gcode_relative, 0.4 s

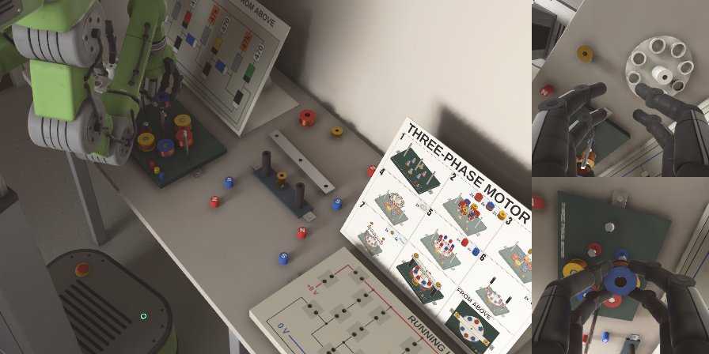R 387 -59 882, 0 -1 -100, 100 1 0, 17, tips 19 -16 146, 18 17 145, -18 16 146, -18 -16 146. L 375 135 890, 0 0 -100, 89 46 0, 32, tips 19 24 146, 18 -24 146, -18 -25 146, -18 25 147. Base. Camera -427 -1011 2005, 52 40 -75, 62 -79 0

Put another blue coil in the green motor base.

T1 G91 G1 X-0.7 Y0.9 Z-19.3 A0.0 B0.0 C0.0 S1.7
T2 G91 G1 X0.0 Y0.1 Z0.0 A0.0 B0.0 C0.0 S32.7
